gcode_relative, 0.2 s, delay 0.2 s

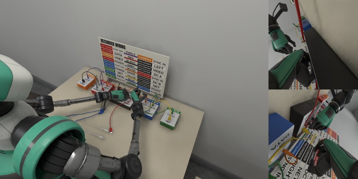R 651 -185 144, 99 -13 -7, 13 99 0, 15, tips 17 26 106, 17 69 108, 6 44 74, -10 40 66, -21 39 59. L 660 -42 69, 98 1 -21, -1 100 -2, 0, tips 16 -35 106, 18 -56 109, 6 -45 62, -10 -43 56, -22 -42 51. Base. Camera -30 -521 917, 61 36 -70, 50 -87 -1

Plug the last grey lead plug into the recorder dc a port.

T1 G91 G1 X0.0 Y0.0 Z0.0 A0.0 B0.0 C0.0 S15.3
T2 G91 G1 X0.2 Y0.2 Z4.5 A0.0 B0.0 C0.0 S0.0
